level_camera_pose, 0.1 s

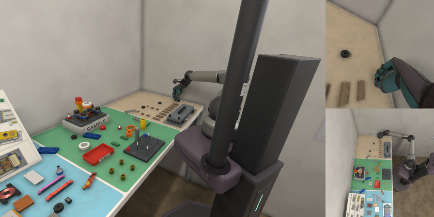R 135 457 1236, 0 100 -1, -49 0 87, 5, tips 16 35 124, 24 55 125, 6 55 126, -9 40 59, -21 39 53. Base. Camera 487, 3 41 91, 100 -6 0
R534614559500600499451500587005t500500500i500500500m500500500r500500500l500500500 B500500500

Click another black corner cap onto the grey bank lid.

R536605553500600500439500579000t500510497i499497498m500493497r499501498l500500499
